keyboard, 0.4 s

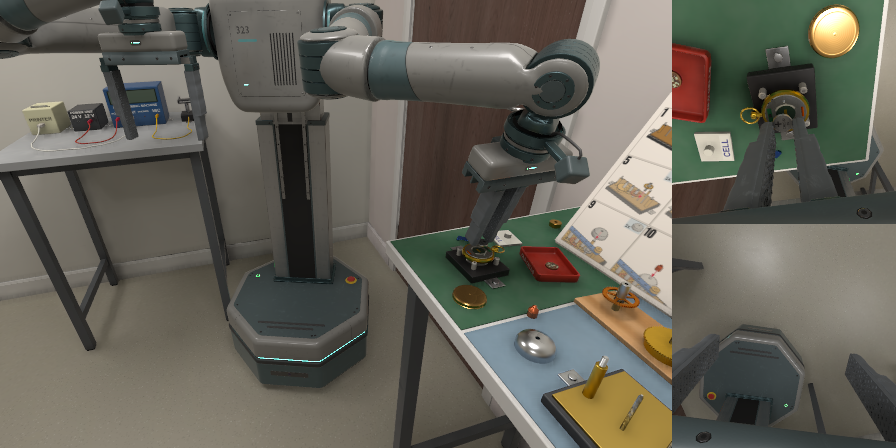R -319 183 684, 0 100 0, -99 0 10, 128. L 230 315 518, -8 96 28, -96 0 -29, 18. Camera 375, -1 49 87, 100 2 0

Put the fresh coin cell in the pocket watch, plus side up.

L> a1 f2 x4
